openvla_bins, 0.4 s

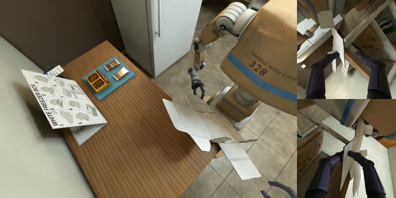R 383 -8 987, 11 91 -41, 46 -41 -79, 0, tips 0 -6 146, 0 9 146. L 514 383 571, -47 -41 78, -24 91 34, 40, tips 0 31 146, 0 -26 145. Base. Camera 1574, -8 -45 -89

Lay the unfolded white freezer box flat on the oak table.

128 128 128 128 128 128 0 128 128 128 128 128 128 128 128 129 129 130 127 102 128 128 128 128 128 128 128 128 128
